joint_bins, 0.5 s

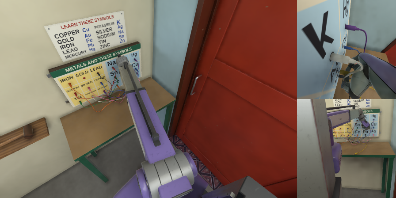R joints 24 90 196 -17 -67 98, 751 -353 180, 51 16 -84, -26 -91 -34, 0, tips 16 37 104, 20 57 104, 7 33 70, -8 29 64, -17 31 56. Torso joints 656. Base. Camera 13 116 855, 48 -46 -74, -69 -72 0

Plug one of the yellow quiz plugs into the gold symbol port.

128 128 131 128 128 128 0 129 134 123 130 124 123 128 128 128 128 128 128 128 128 128 128 128 128 128
